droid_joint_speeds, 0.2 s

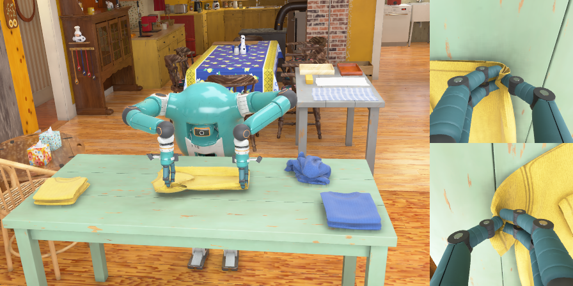R joints 123 39 -79 63 92 -88 -129, 651 -61 840, 9 -1 -100, -100 1 -9, 0, tips 0 -6 142, 12 6 144, -12 6 144. L joints 132 72 -105 94 -77 71 46, 581 246 807, 8 1 -100, 100 -1 8, 0, tips 0 7 143, 12 -7 144, -12 -6 144. Torso joints 326. Base. Camera 2310 417 1661, -92 -15 -35, -15 99 -4

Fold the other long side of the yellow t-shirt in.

[0.06, 0.24, 0.03, 0.59, -0.10, 0.03, 0.37, 1.00, 0.000, 0.000, 0.000, 0.000, 0.000, 0.000, 0.000, 0.000, 0.000, 0.06, 0.17, 0.00, 0.30, -0.22, -0.14, 0.20, 1.00, 0.000, 0.000, 0.000, 0.000, 0.000, 0.000, 0.000, 0.000, 0.000, 0.000, 0.000, 0.000, 0.00]
